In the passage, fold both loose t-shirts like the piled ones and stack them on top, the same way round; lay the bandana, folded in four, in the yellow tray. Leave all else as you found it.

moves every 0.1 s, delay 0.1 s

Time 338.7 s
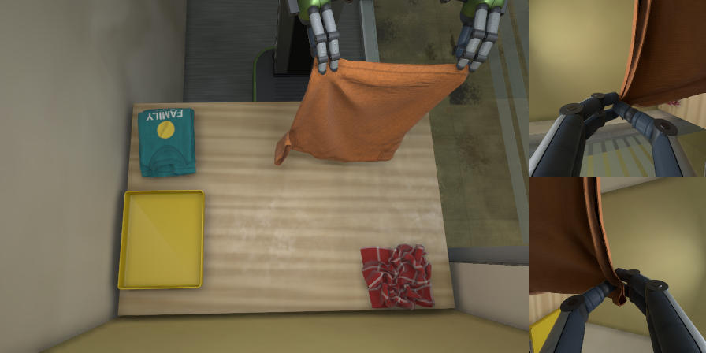C577 R532640335524528407507404473000t500494646i512503647m488505648e496666442 L598640336477528407507596527000t500503641i512493645m488496644e606666447

hold
hold
hold
hold
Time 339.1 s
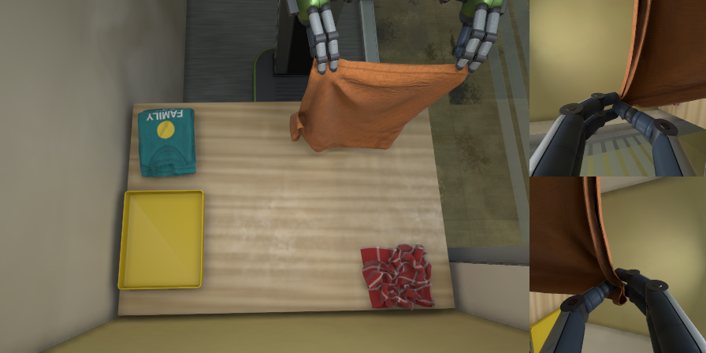C577 R532640335524528407507404473000t500494646i512503647m488505648e496666442 L598640336477528407507596527000t500503641i512493645m488496644e606666447

hold
hold
hold
hold
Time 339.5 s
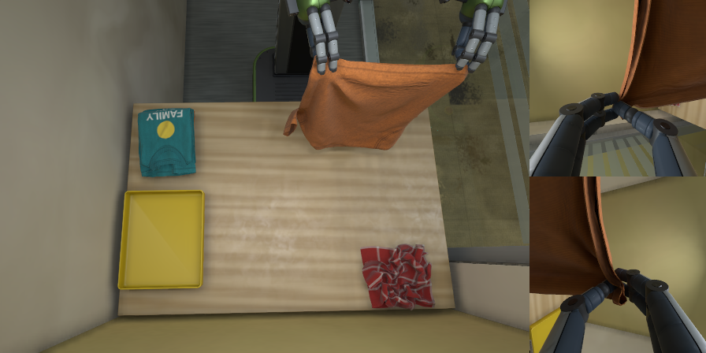C577 R532640335524528407507404473000t500494646i512503647m488505648e496666442 L598640336477528407507596527000t500503641i512493645m488496644e606666447

hold
hold
hold
hold
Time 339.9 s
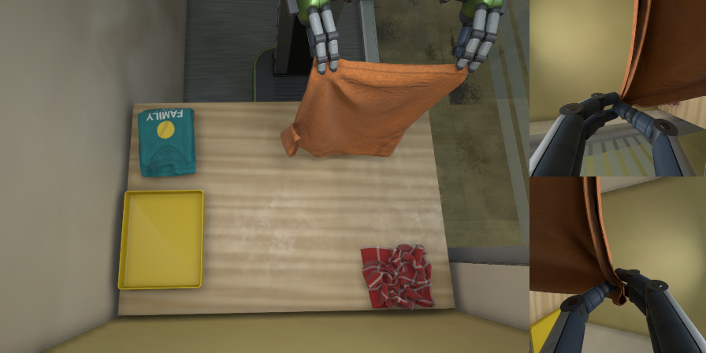C577 R532640335524528407507404473000t500494646i512503647m488505648e496666442 L598640336477528407507596527000t500503641i512493645m488496644e606666447

hold
hold
hold
hold
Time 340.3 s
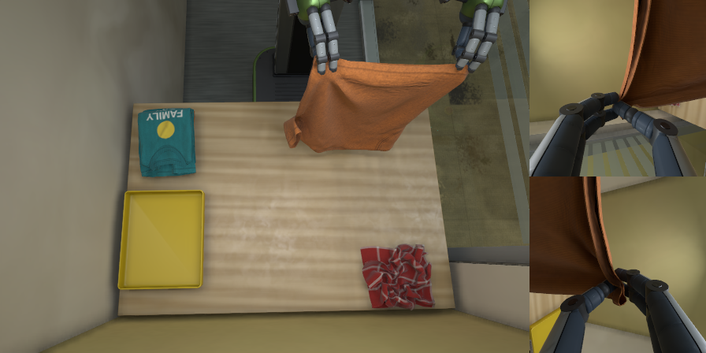C577 R532640335524528407507404473000t500494646i512503647m488505648e496666442 L598640336477528407507596527000t500503641i512493645m488496644e606666447

hold
hold
hold
hold
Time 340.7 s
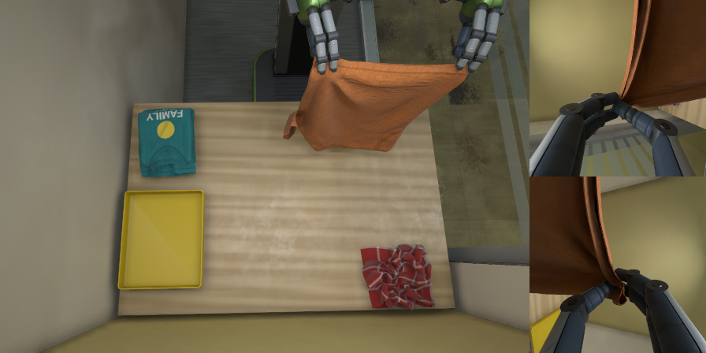C577 R532640335524528407507404473000t500494646i512503647m488505648e496666442 L598640336477528407507596527000t500503641i512493645m488496644e606666447

hold
hold
hold
hold
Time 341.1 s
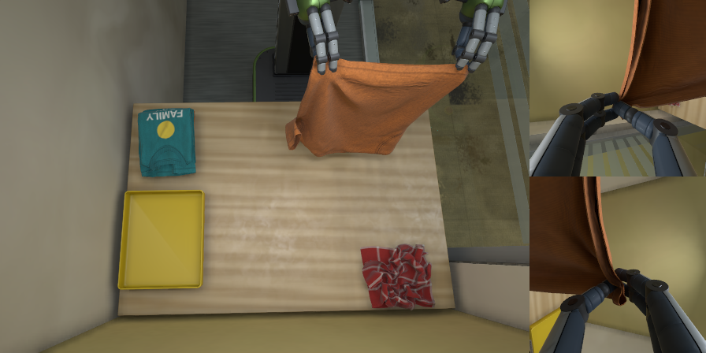C577 R532640335524528407507404473000t500494646i512503647m488505648e496666442 L598640336477528407507596527000t500503641i512493645m488496644e606666447

hold
hold
hold
hold
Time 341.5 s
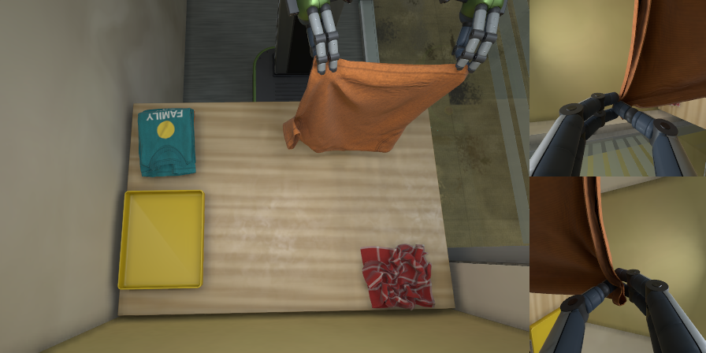C577 R532640335524528407507404473000t500494646i512503647m488505648e496666442 L598640336477528407507596527000t500503641i512493645m488496644e606666447

hold
hold
hold
hold
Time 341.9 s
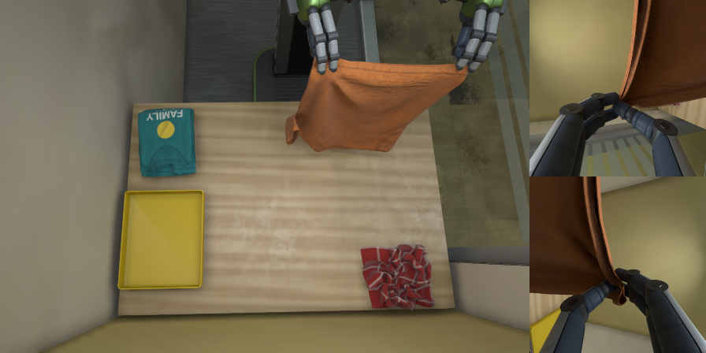C577 R532640335524528407507404473000t500494646i512503647m488505648e496666442 L598640336477528407507596527000t500503641i512493645m488496644e606666447

hold
hold
hold
hold
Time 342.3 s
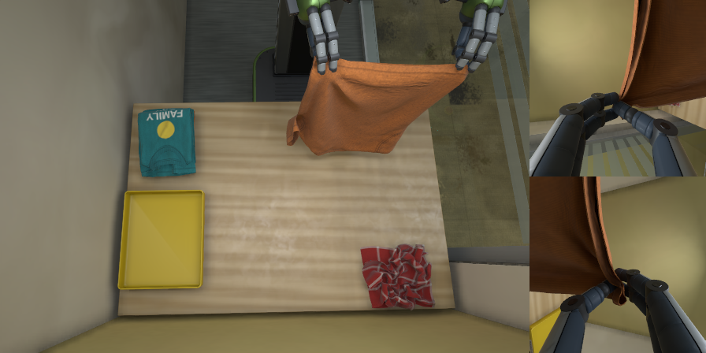C577 R532640335524528407507404473000t500494646i512503647m488505648e496666442 L598640336477528407507596527000t500503641i512493645m488496644e606666447

hold
hold
hold
hold
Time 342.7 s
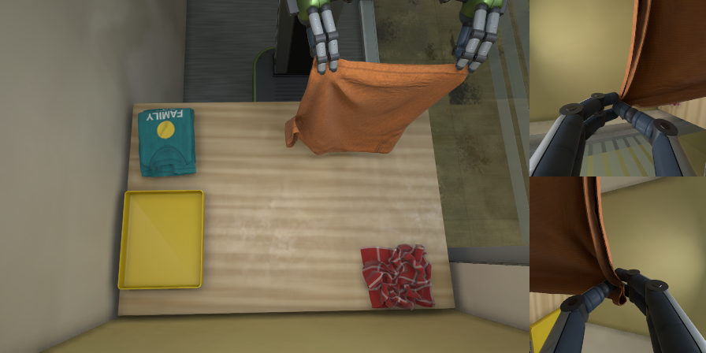C577 R532640335524528407507404473000t500494646i512503647m488505648e496666442 L598640336477528407507596527000t500503641i512493645m488496644e606666447

hold
hold
hold
hold
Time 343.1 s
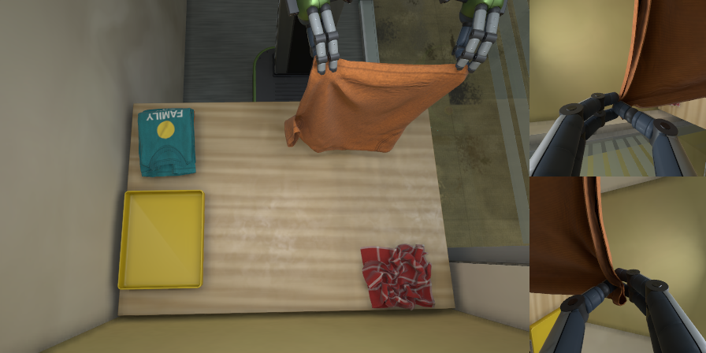C577 R532640335524528407507404473000t500494646i512503647m488505648e496666442 L598640336477528407507596527000t500503641i512493645m488496644e606666447

hold
hold
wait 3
R500501496 L500501496
R500502491501500500500 L500502491501499500500
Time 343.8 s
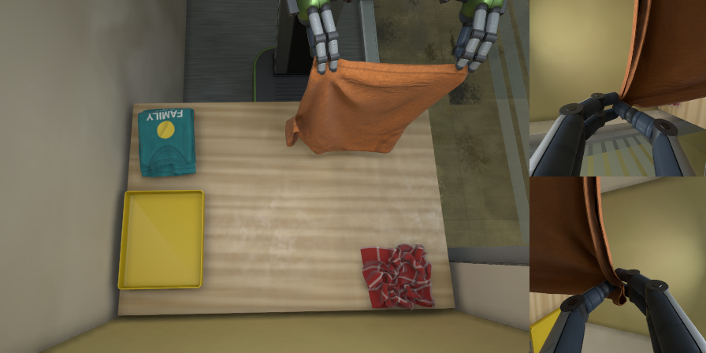C577 R532640335524528407507404473000t500494646i512503647m488505648e496666442 L598640336477528407507596527000t500503641i512493645m488496644e606666447

R500503483503501501500 L500503483503499499500
R501504476504501501500 L500504476504499499500
R501506469504501501500 L500505470505499499500
R501507465505501501500 L500507466505498499500
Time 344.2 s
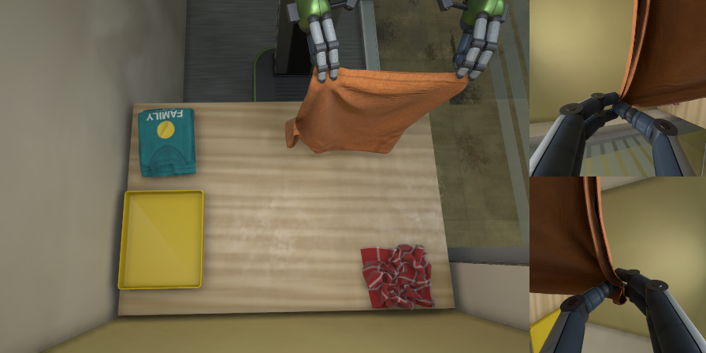C577 R532641330523530408507405470000t500494646i512503647m488505648e499666436 L598641330478530407507595529000t500503641i512493645m488496644e606666440

R500508464506501501500 L499508465505498499500
R501508465506501502500 L499509465506499499500
R501509465506501502500 L499509465506499499500
R501510466506501502500 L500509465506499499500
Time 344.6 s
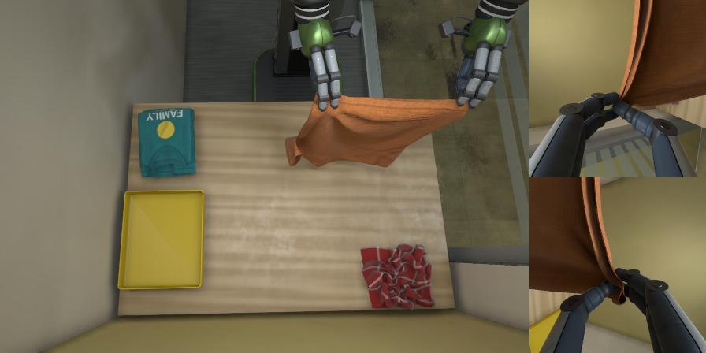C577 R532644317522537410508407464000t500494646i512503647m488505648e502664423 L598644318480537409508593536000t500503641i512493645m488496644e606664427

R500511466506501501500 L500510466506499499500
R500511466506500501500 L500511467507499498500
R500512466506500502500 L500511467507499498500
R500512467507500502500 L500512467507499498500
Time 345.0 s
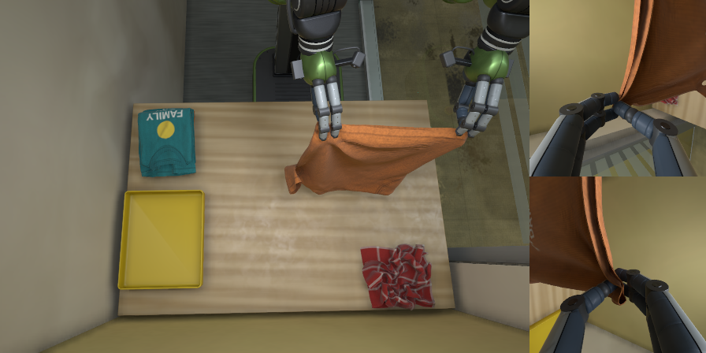C577 R533648302520545413510411456000t500494646i512503647m488505648e505659408 L598648303482545413509589544000t500503641i512493645m488495644e606660411

R500513467507500502500 L500513467507500498500
R500514467507500502500 L500514468507500498500
R500516468507500502500 L500515468507500498500
R500517468508500502500 L500517468507500498500
